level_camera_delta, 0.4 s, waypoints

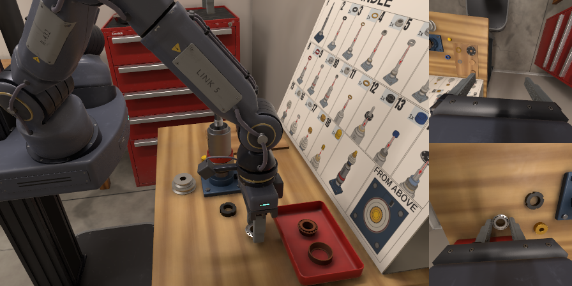R 55 460 442, 0 100 0, -13 0 99, 38. L -27 140 1022, 0 100 0, -14 0 99, 110. Base. Camera 481, -3 52 86, 100 5 0

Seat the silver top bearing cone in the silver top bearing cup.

R500497500500500500488 L500500500500500500500 B500500500
